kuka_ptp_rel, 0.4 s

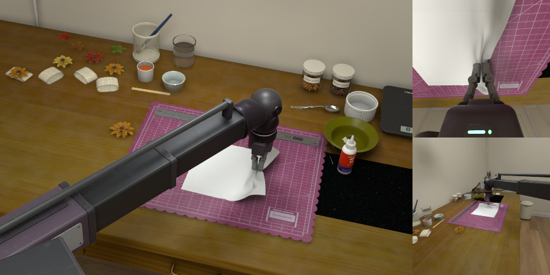R joints 78 187 187 0 -90 -34, 220 -839 796, 0 -1 -100, -71 -71 1, 2. Torso joints 491. Camera -737 -23 1967, 62 -43 -66, -52 -85 5

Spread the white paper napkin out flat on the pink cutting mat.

GRIP(5.6)
SET_torso({t1 -22.3})
